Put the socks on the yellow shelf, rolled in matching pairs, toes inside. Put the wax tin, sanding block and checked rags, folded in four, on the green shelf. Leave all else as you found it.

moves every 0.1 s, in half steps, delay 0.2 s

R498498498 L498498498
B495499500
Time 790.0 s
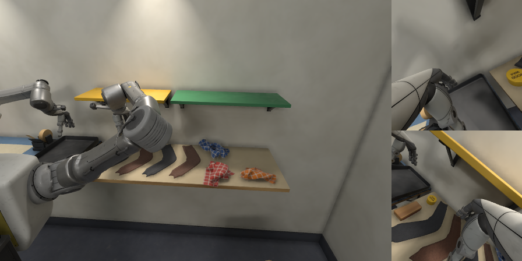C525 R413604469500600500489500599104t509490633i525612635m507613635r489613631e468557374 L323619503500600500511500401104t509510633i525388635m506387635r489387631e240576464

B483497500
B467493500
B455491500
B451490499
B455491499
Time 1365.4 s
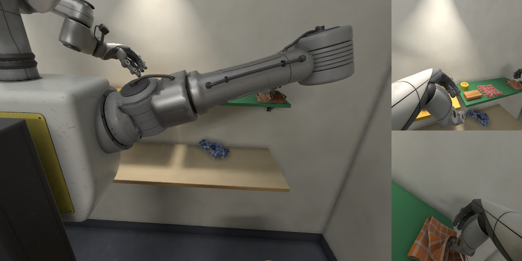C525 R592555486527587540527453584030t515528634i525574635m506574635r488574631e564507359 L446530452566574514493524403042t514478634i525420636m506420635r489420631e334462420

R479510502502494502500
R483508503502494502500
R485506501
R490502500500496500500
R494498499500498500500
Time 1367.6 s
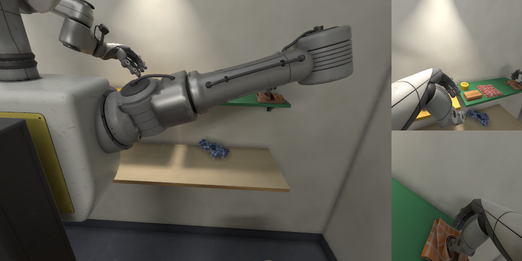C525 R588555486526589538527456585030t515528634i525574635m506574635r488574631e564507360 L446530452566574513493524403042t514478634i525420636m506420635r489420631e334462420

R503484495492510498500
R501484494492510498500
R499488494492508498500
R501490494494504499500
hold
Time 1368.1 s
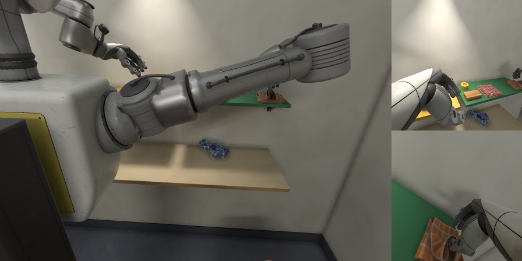C525 R590552485529591530534461586030t515528634i525574635m506574635r488574631e564506361 L446530452566574514493524403042t514478634i525420636m506420635r489420631e334461420

hold
R496496497500502500500
hold
hold
hold
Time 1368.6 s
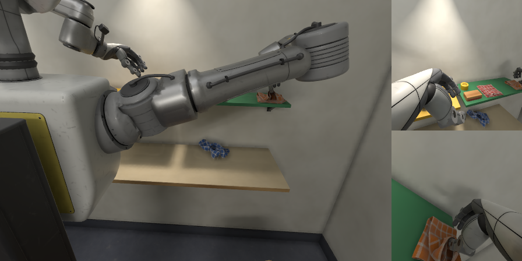C525 R590552484530591528535462586030t515528634i525574635m506574635r488574631e564506362 L447530452566574514493524403042t514478634i525420636m506420635r489420631e334461420

hold
R498502500498500502500
R502506502
R503510507495502503500
R502512509493502505500
R502514509492502507500
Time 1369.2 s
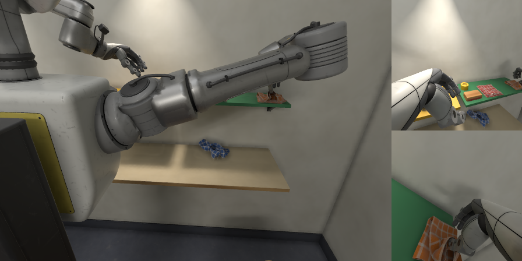C525 R591553485529592526536464586030t515528634i525574635m506574635r488574631e563505364 L446530452566574514493524403042t514478634i525420636m506420635r489420631e334461420

R502514509492504507500
R502514509493504505500
R503512507493502505500
R501508504495502503500
R502506502497502504500
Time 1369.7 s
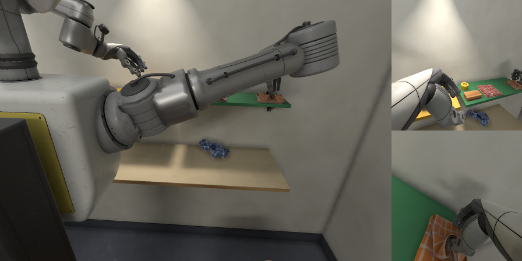C525 R592558488525595518540473588030t515528634i525574635m506574635r488574631e562505370 L446530452566574514493524403042t514478634i525420636m506420635r489420631e334461420

hold
hold
hold
R496496497502504498500
R497496495504510499500
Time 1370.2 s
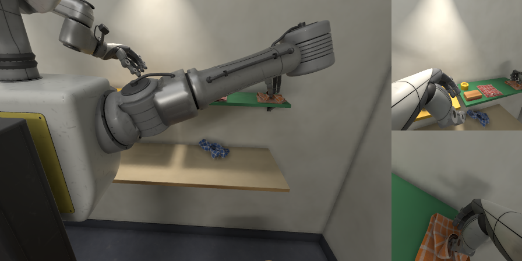C525 R592559489523596516541476588030t515528634i525574635m506574635r488574631e562505372 L446530452566574514493524403042t514478634i525420636m506420635r489420631e334461420

R497496493507514497500
R497496493511518498500e495490503
R497494493513520497500
R497492493511520496500
R498494491509522496500
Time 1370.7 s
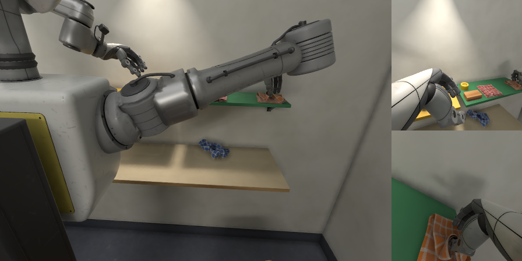C525 R592559488526595520551469581030t515528634i525574635m506574635r488574631e562503371 L446530452566574513493524403042t514478634i525420636m506420635r489420631e334462420

R498496491511524496500
R499496494509524496500
R499494494507524495500
R497496493504522499500
R497498493504522501500
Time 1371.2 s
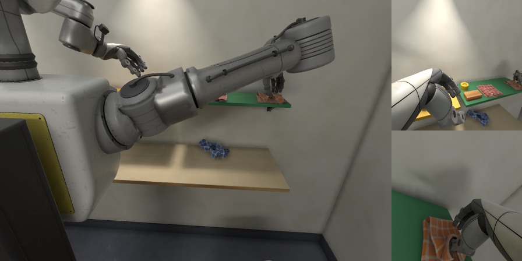C525 R593558487533592522565461565030t515528634i525574635m506574635r488574631e561502373 L446530452566574514493524403042t514478634i525420636m506420635r489420631e334462420

R497498493502524502500
R499496494501524504500
R500496492501526504500
R500498492501526504500
R500498492499526504500
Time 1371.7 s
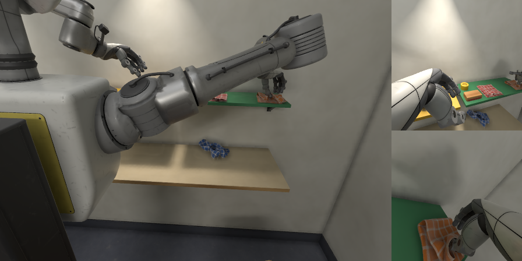C525 R594558486536592518577460550030t515528634i525574635m506574635r488574631e560501377 L446530452566574514493524403042t514478634i525420636m506420635r489420631e334462420

R499498494499524504500
R499498494501522504500
R499496494501520504500
R499496494501516504500
R497498495502512502500
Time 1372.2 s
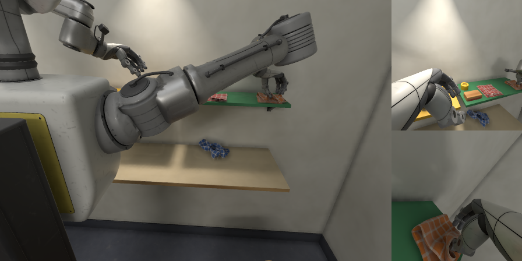C525 R594558484534593510589464529030t515528634i525574635m506574635r488574631e557500385 L446530452566574514493524403042t514478634i525420636m506420635r489420631e334462420

R497498495
R499496496500502500500
hold
R496496497
R496498497500502500500
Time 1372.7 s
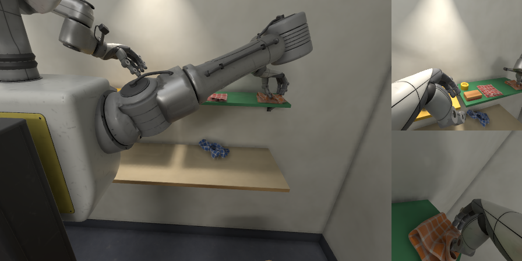C525 R594558483533594508591466523030t515528634i525574635m506574635r488574631e556500387 L446530452566574513493524403042t514478634i525420636m506420635r489420631e334462420

R497496495500508500500
R497496493500514502500
R498496491499522504500e485494532
R496496489499528504500e482494537
R497494487499530504500e482496539
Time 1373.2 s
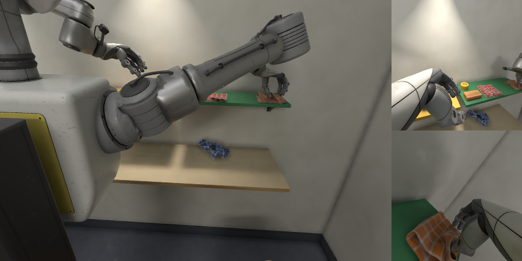C525 R594558482532595505594467513030t515528634i525574635m506574635r488574631e555499390 L446530452566574514493524403042t514478634i525420636m506420635r489420631e334461420

R499496487499528504500
R500496490499524506500
R500496492501520506500
R499498496502514511500
R500500498501508513500
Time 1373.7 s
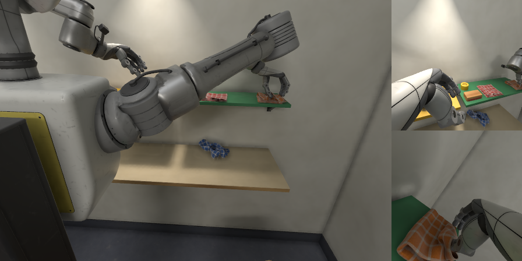C525 R595558480528596497596472491030t515528634i525574635m506574635r488574631e551499397 L446530452566574514493524403042t514478634i525420636m506420635r489420631e334461420

R503502496503506517500
R503502496504506521500
R503504496505506526500
R503506496505504526500i500501500r500499500
R503506496505504524500t500504499i500499500m500499500r500496500
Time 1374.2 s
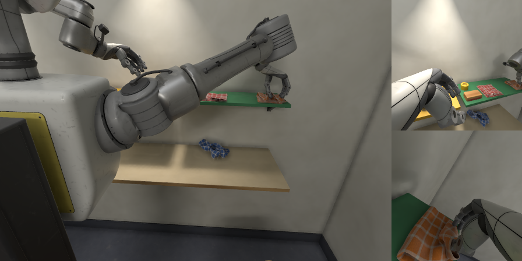C525 R595560480510599498598489484030t515528634i525574635m506574635r488574631e552501398 L446530452566574514493524403042t514478634i525420636m506420635r489420631e334461420

R503504496504504521500t501509498i500496499m500497499r500495500
R500502498504502519500t501511498i500495499
R500502498503502513500t500507498
R499500496503502507500t499502500m500498500r500498500
R496498497502500502500t499498501i500501501
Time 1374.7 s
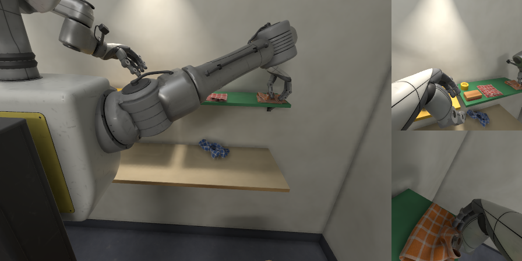C525 R595561480493600501598507481018t516536632i525570634m506571634r488569631e553503398 L446530452566574514493524403042t514478634i525420636m506420635r489420631e334461420

Rt499496502i500502501m500500501
Rr500498500
Rt499498501m500500501
Rm500499500r500498500
Rt500499501
R496498497499500496500t500499500i500500501r500499500
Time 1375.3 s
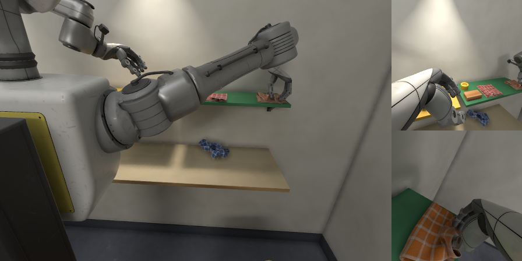C525 R595562480491600502598510481021t516533634i525571635m506570635r488566631e553504398 L446530452566574514493524403042t514478634i525420636m506420635r489420631e334461420

R496500497498500491500m500499500
R495500497498500489500r500499500
R494500499498500489500
R496500497498500491500
R496500497499500494500
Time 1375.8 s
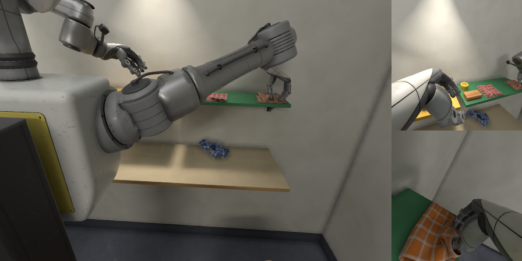C525 R595562480498600501598503481021t516532634i524571636m506569635r488565631e553503398 L446530452566574513493524403042t514478634i525420636m506420635r489420631e334461420

R496500497
hold
hold
hold
Rt498487500
Rt496473500
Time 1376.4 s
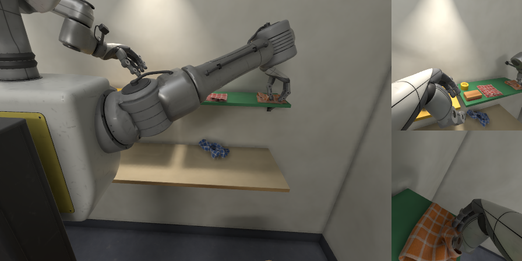C525 R595563480500600500598500481021t516533634i524570636m506569635r488565631e552503398 L446530452566574514493524403042t514478634i525420636m506420635r489420631e334461420

hold
hold
hold
hold
hold
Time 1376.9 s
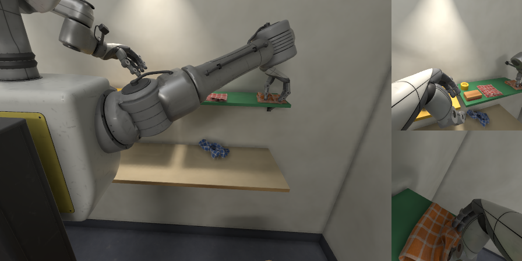C525 R595563480500600500598500481047t511507634i524570636m506569635r488565631e552503398 L446530452566574514493524403042t514478634i525420636m506420635r489420631e334461420

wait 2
R497490493500496502500
R496482491501494504500
R494476491501490506500
R494472491501486504500
R494470491502482502500
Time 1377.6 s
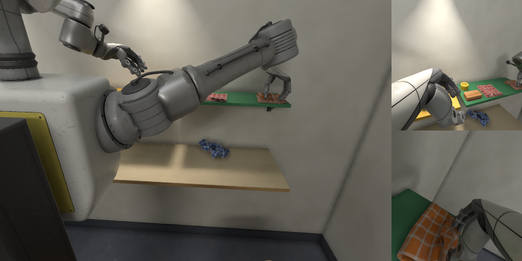C525 R595560479497600500599503485048t511506634i524570636m506569635r488565631e553502396 L446530452566574513493524403042t514478634i525420636m506420635r489420631e334461420

R494470491500478502500
R491472492500474502500
R491472492500470502500
R491476494500470502500
R491480496500470500500
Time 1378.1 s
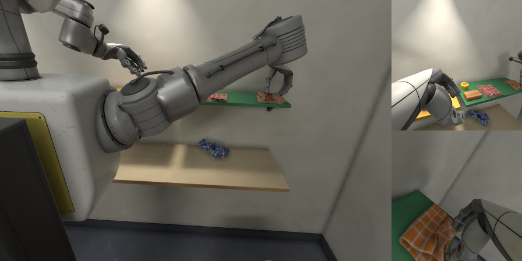C525 R593553477495600499600505507048t511506634i524570636m506569635r488565631e556501388 L446530452566574513493524403042t514478634i525420636m506420635r489420631e334461420

R490486500502472500500
R489490502502474500500
R487492505500474500500
R484492509500472498500
R483492511500472498500
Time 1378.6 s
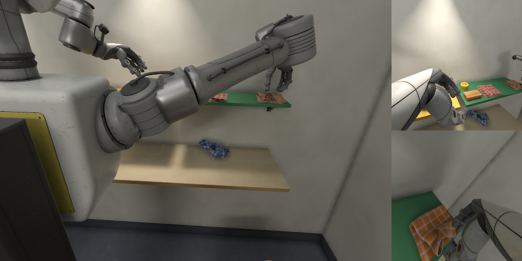C525 R591550478495600498595505532048t511506634i524570636m506569635r488565631e558501383 L446530452566574513493524403042t514478634i525420636m506420635r489420631e334461420

R483492511500474500500
R483494511502474500500
R485496511502474498500
R488498510502474498500
R487498512502474498500
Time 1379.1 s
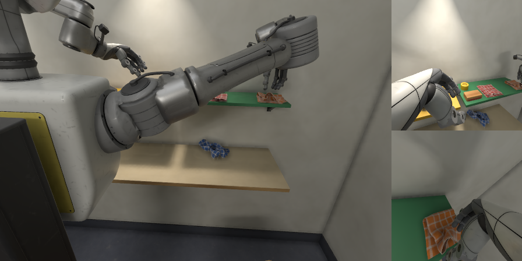C525 R588549482497600498584504555048t511506634i524570636m506569635r488565631e559502381 L446530452566574513493524403042t514478634i525420636m506420635r489420631e334461420

R485500513502472498500
R487504514502472498500e499502504
R487506514502472498500
R487506514502472498500
R489506512502474498500
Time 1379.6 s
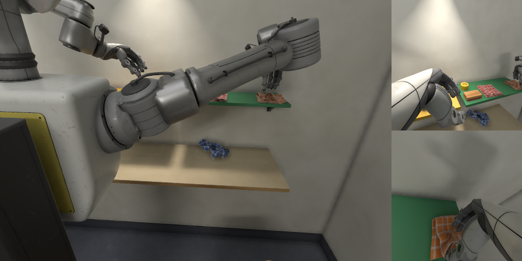C525 R585551486499600499567502574048t511506634i524570636m506569635r488565631e559503380 L446530452566574513493524403042t514478634i525420636m506420635r489420631e334462420

R490506510502476500500
R490504508502482500500
R493504505502486498500
hold
R496498499
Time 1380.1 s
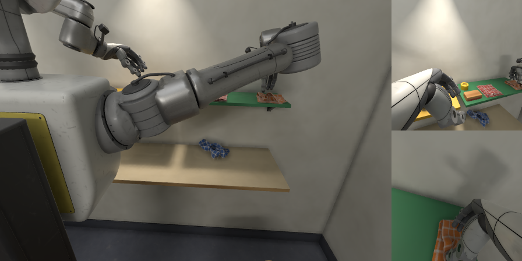C525 R583553489500600500551500586048t511506634i524570636m506569635r488565631e560505381 L447530452566574514493524403042t514478634i525420636m506420635r489420631e334461420

hold
hold
R499496487502498498500t502513500i500512500m500514500r500516500
R499492477505496495500t502510500i500515500m500516500r500522500
R499488467510496490500t501505500i500516500m500516500
R498488463513496488500t500499500m500510500r500512500
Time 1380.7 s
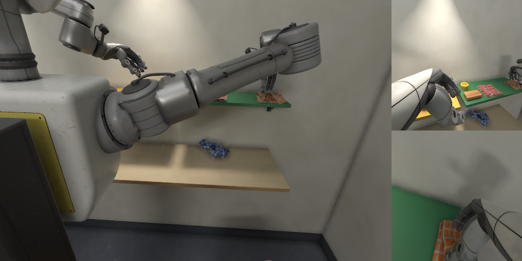C525 R583553488502600501549498587048t512511634i525576636m506575635r488572631e561505377 L446530452566574513493524403042t514478634i525420636m506420635r489420631e334461420

R500488463513494488500m500505500
R501490467513492488500
R500496473513490486500
R501500478513490486500
R500502480515488485500
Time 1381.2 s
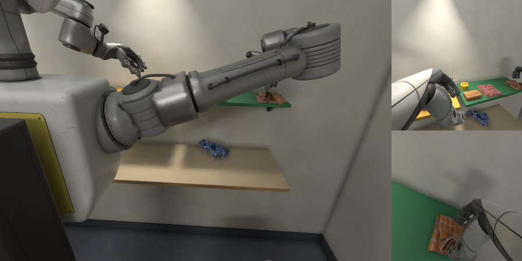C525 R584551481511599512545485588059t512513634i525588636m506588635r488589631e563506365 L446530452566574513493524403042t514478634i525420636m506420635r489420631e334461420

R500504480519484486500
R500506480519484486500
R502508482517484487500
R501508486514488491500
R502510492509492494500
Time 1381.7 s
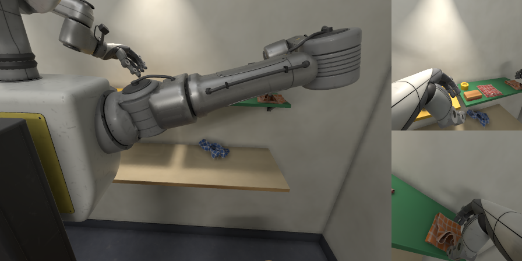C525 R586552476523593531528464589059t512513634i525588636m506589635r488589631e565509351 L446530452566574513493524403042t514478634i525420636m506420635r489420631e334462420

R502514498
R503516507502498500500
R502518511
R502516511
R501508504
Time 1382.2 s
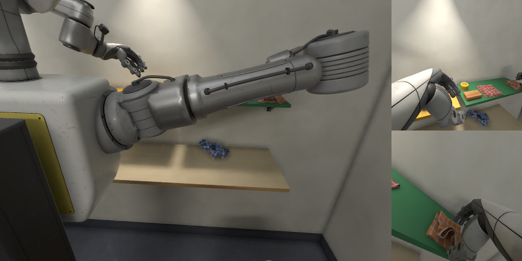C525 R587556477524590537522458588059t512513634i525588636m506589635r488589631e565509350 L446530452566574514493524403042t514478634i525420636m506420635r489420631e334462420

R498500500
hold
hold
R498498502t500503500i500499500m500498500r500498500
R498498508t501506500i500495500m500495500r500495500
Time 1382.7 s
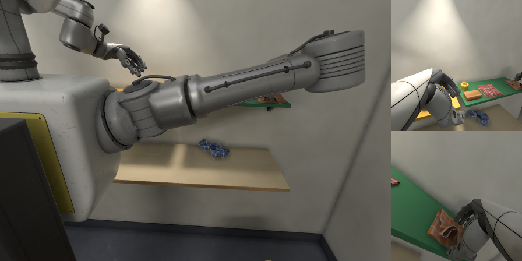C525 R588558478524590537522458588059t512513634i525588636m506589635r488589631e565509351 L446530452566574514493524403042t514478634i525420636m506420635r489420631e334462420

R500498510i500492500m500492500r500491500
R500498510t501505500i500495500m500495500r500495500
R500498510t501504500i500495500m500495500r500495500
R500498510i500496500m500496500r500497500
R496500507t501503500
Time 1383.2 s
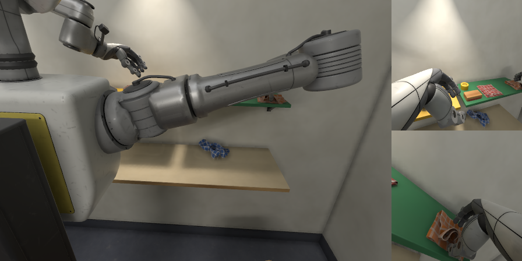C525 R588558481524590537522458588046t513519634i525582636m506582635r488582631e565509354 L446530452566574513493524403042t514478634i525420636m506420635r489420631e334462420

R493500505i500497500m500499500
R487498503t501511498i500493498m500497499r500499500
R485498503t500501500i500500499m500499500
R485498501i500502500
R487498501t499496501m500501501
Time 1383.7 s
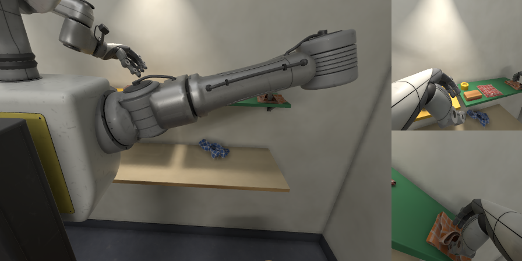C525 R587559483524590537522458588033t515527633i525574635m506577635r488579631e565509356 L446530452566574514493524403042t514478634i525420636m506420635r489420631e334462420

Rm500501500
hold
hold
R493498496t501503500i500497500m500496500r500496500
R489498496t501505500i500495500m500495500r500495500
R486498497
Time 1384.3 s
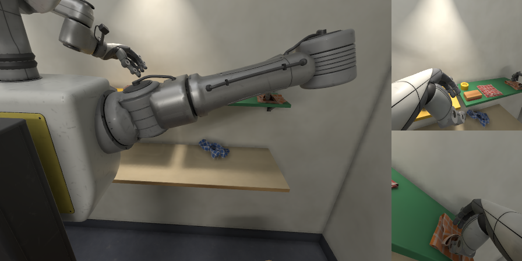C525 R586559484524590537522458588038t514524634i525578635m506578635r488578631e565509357 L446530452566574514493524403042t514478634i525420636m506420635r489420631e334462420

R484500497t501508498i500496499r500495500
R482500496t500499500i500499500r500499500
R484498497t500503500i500498500m500499500r500498500
R486498497t500509498i500494499m500497499r500496500
R488498498t500499500i501500500m501500500r500501500
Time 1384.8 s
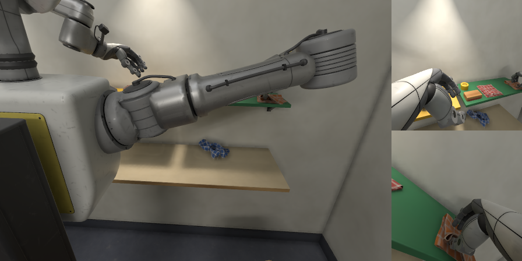C525 R583560483524590537522458588026t515530633i525572635m506573635r488572631e565509356 L446530452566574513493524403042t514478634i525420636m506420635r489420631e334462420

R490498498i500502500m500501500
Rt499493502i500504501
hold
hold
hold
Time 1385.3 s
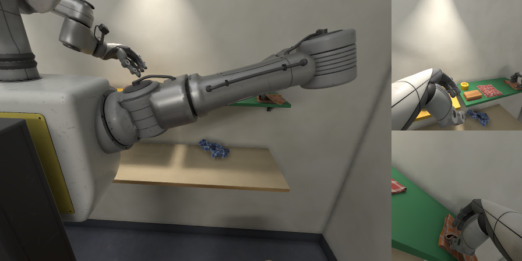C525 R581560483524590537522458588028t515528634i525573635m506573635r488573631e565509357 L446530452566574514493524403042t514478634i525420636m506420635r489420631e334462420

R497498495496500501500t500498500i500503500m500503500r500503500
R495496495491502502500t499494500i500506500m500506500r500506500
R495496493489502506500
R493496492486502507500
R493496492486502507500
R494496491486502507500
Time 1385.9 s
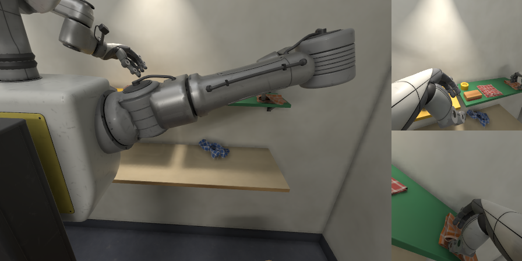C525 R580560482521593529525466591039t514523634i525578636m506578635r488579632e565509358 L446530452566574514493524403042t514478634i525420636m506420635r489420631e334462420

R492496488486502507500
R492496488486502507500
R492498488486502507500
R493500486488504508500
R495502487488504508500
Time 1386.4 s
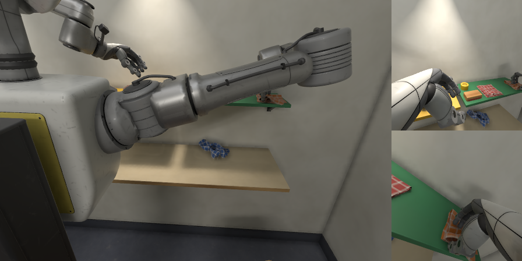C525 R579560479515598517528480594040t514523634i525579636m506579635r488579632e565508360 L446530452566574514493524403042t514478634i525420636m506420635r489420631e334462420

R494502489489502506500
R494502489491502506500
R494502489492504507500
R496502489492504507500
R496502491492502507500
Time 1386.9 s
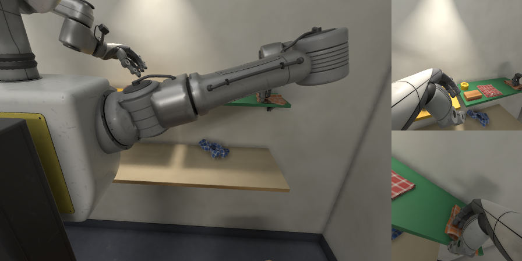C525 R578562476509599507532491594040t514523634i525579636m506579635r488579632e564508362 L446530452566574514493524403042t514478634i525420636m506420635r489420631e334462420

R495500493495502505500
R495500493495502503500
hold
hold
hold
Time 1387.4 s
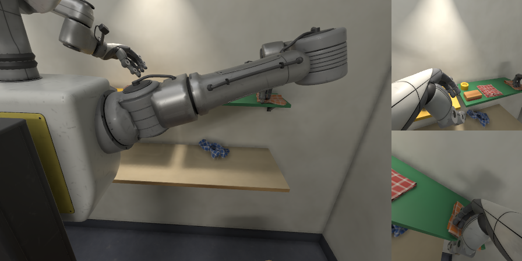C525 R577562474505600502534497594040t514523634i525579636m506579635r488579632e564508363 L446530452566574513493524403042t514478634i525420636m506420635r489420631e334462420

R498488500500502500500
R500478502500504500500
R499470506500506500500e495488513
R498468508500506500500
R501468516500506500500
R503474523500508502500
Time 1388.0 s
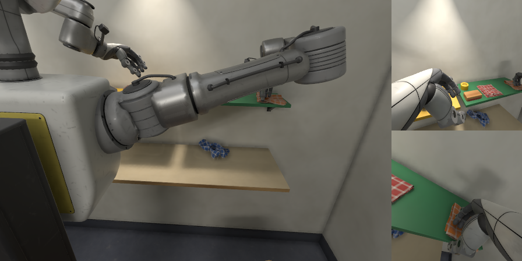C525 R578558476504600502537497593040t514523634i525579636m506579635r488579632e564506365 L447530452566574514493524403042t514478634i525420636m506420635r489420631e334461420

R506478532499508504500
R507480536499508506500
R507488536497506505500
R505494534499506504500
R503498533499504504500
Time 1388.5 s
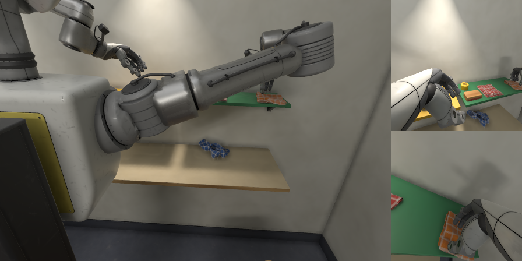C525 R580552484500600500543500590040t514523634i525579636m506579635r488579632e561505375 L446530452566574514493524403042t514478634i525420636m506420635r489420631e334461420

R504502531499504504500
R502504527499504504500
R502502521499504504500
hold
R498498500
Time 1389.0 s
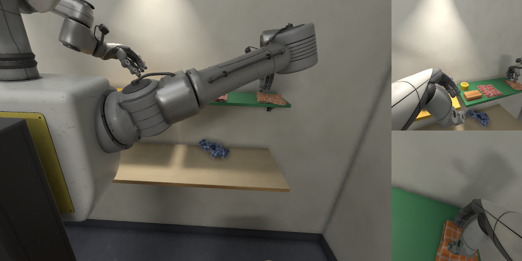C525 R581553492496600498547503588040t514523634i525579636m506579635r488579632e559505384 L446530452566574514493524403042t514478634i525420636m506420635r489420631e334461420

hold
hold
R508500493502504498500i500501500m500501500r500501500
R518502492505508497500t499496500i500504500m500504501r500505500
R527506487505510497500t499493500i500507500m500507501r500507500
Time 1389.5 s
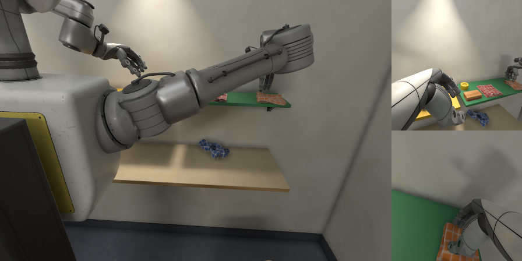C525 R581554493495600498548504588040t514523634i525579636m506579635r488579632e559506385 L446530452566574514493524403042t514478634i525420636m506420635r489420631e334461420

R530508486507512497500m500506500
R526508485505512497500
R521510486503510496500
R514512491502508498500
R508516493502506498500
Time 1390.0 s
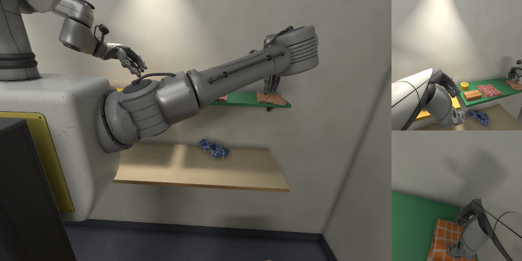C525 R589556491498600503556499583053t513516634i525586636m506586635r488586631e560506382 L447530452566574514493524403042t514478634i525420636m506420635r489420631e334461420

R504518493500504500500
R502518492500502500500
R501516494500502500500
R499512496
R498504498500502500500
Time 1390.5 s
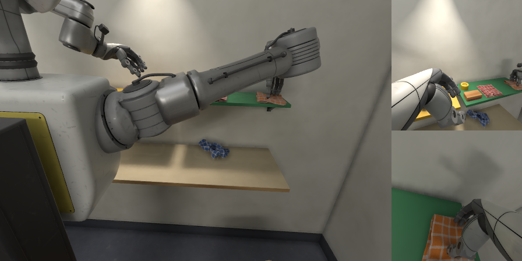C525 R592561490498600504560498580054t513516634i525586636m506586635r488586631e561508381 L446530452566574513493524403042t514478634i525420636m506420635r489420631e334461420

R496500497
hold
hold
R498498502500498498500e496496511
R499498506500496498500t500501499
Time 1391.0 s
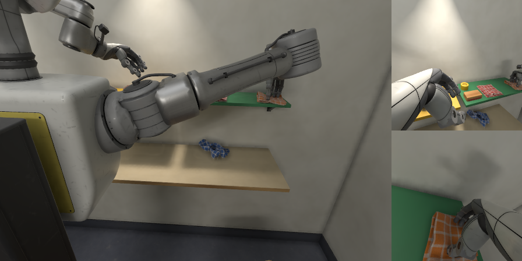C525 R592563489498600504560498580054t513516634i525586636m506586635r488586631e561508381 L446530452566574514493524403042t514478634i525420636m506420635r489420631e334461420

R498496510500496500500
R498498512500496500500
R497498514500494500500
R498496512500494500500
R498496510502494500500
